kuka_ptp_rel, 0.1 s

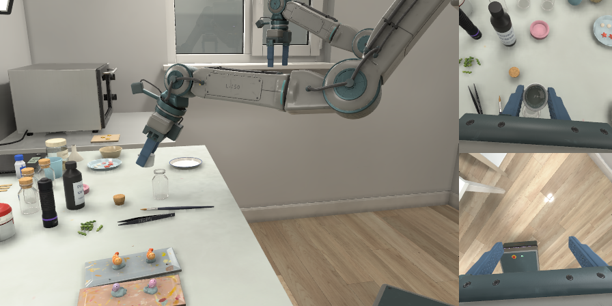R joints 48 0 68 0 -116 0, 724 -240 1024, 0 0 -100, 0 -100 0, 110. L joints 26 20 66 8 -66 -159, 706 488 838, 43 22 -87, 46 -89 0, 38. Torso joints 858. Camera 56 1110 1108, 53 -80 -28, -84 -55 0

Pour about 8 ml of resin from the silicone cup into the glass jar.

L: GRIP(37.8)
